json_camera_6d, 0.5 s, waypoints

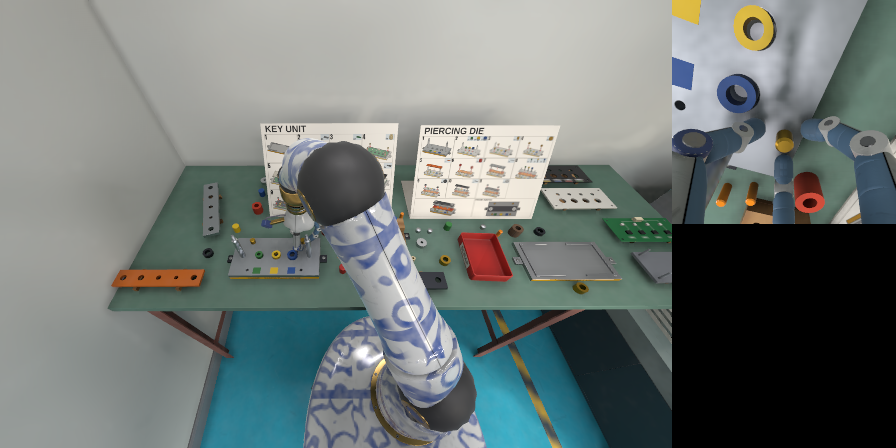R -102 48 784, -2 62 79, 18 -77 61, 35, tips 0 -27 146, 22 13 146, -20 11 146. Base. Camera 687, 0 -61 -79
{"arm": {"position": [-0.102, 0.048, 0.784], "rotation": [-0.984, -0.151, 0.097, 0.179, -0.771, 0.611], "gripper": 0.035, "thumb": [0.000, -0.027, 0.146], "index": [0.022, 0.013, 0.146], "middle": [-0.020, 0.011, 0.146]}, "base": [0.000, 0.000, 0.000]}

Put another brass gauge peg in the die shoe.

{"arm": {"position": [-0.088, -0.016, 0.704], "rotation": [-0.987, -0.137, 0.090, 0.163, -0.776, 0.610], "gripper": 0.033, "thumb": [0.000, -0.025, 0.147], "index": [0.021, 0.012, 0.147], "middle": [-0.021, 0.012, 0.146]}, "base": [0.000, 0.000, 0.000]}
